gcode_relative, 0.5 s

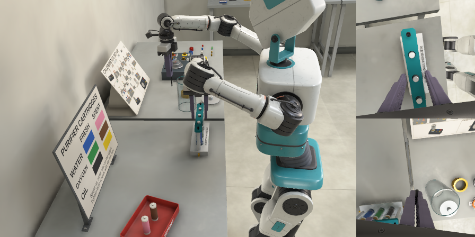R 570 -239 254, 0 0 -100, -12 -99 0, 4. L 393 -61 140, 0 0 -100, -99 -13 0, 46. Base. Camera 136 1225 995, 22 -80 -55, -97 -23 -6

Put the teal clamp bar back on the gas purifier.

T1 G91 G1 X-12.1 Y6.7 Z-1.5 A0.0 B0.0 C3.8 S0.0
T2 G91 G1 X33.7 Y40.1 Z47.6 A0.0 B-0.2 C-0.1 S52.8
